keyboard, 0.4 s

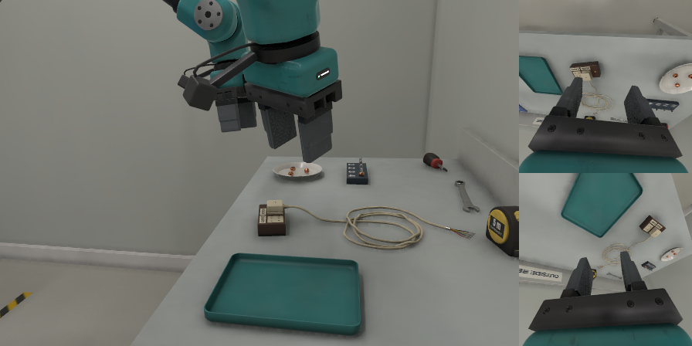R 41 102 452, 14 95 28, -63 -13 76, 46. L -46 141 793, 8 99 -14, 38 10 92, 68. Camera 319, -1 30 96, 100 4 0

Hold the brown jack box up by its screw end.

R> a7 f11 w43 i7 q13 l5 L> d19 f24 s11 k3 e15 l4
